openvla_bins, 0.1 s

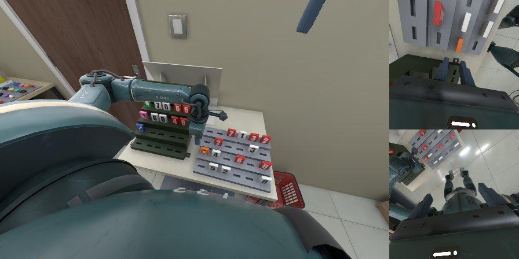R 158 -81 98, 0 68 73, 80 44 -41, 110. L 17 41 554, 0 68 73, -26 71 -65, 27. Base. Head 37 47. Camera 556, 0 -68 -73

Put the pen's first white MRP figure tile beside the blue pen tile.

128 128 128 128 128 128 255 143 133 125 128 129 128 62 128 128 128 128 128
